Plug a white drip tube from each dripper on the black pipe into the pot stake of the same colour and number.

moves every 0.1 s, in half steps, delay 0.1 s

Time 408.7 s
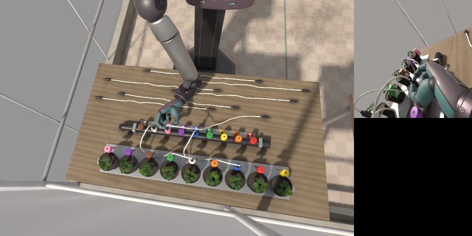C571 R471705305500522403400500500000t517536605i519558608m506546562r490544556l478542551e468619382

hold
hold
hold
hold
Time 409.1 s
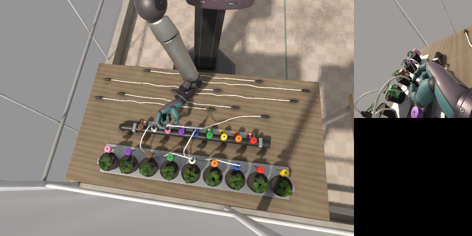C571 R471705305500522403400500500000t517536605i519558608m506546562r490544556l478542551e468619382

hold
hold
hold
hold
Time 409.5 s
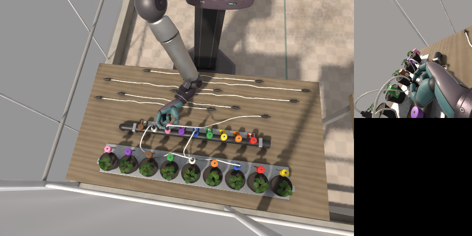C571 R471705305500523403400500500000t517536605i519558608m506546562r490544556l478542551e468619382

hold
hold
Rt503512495i502485490
hold
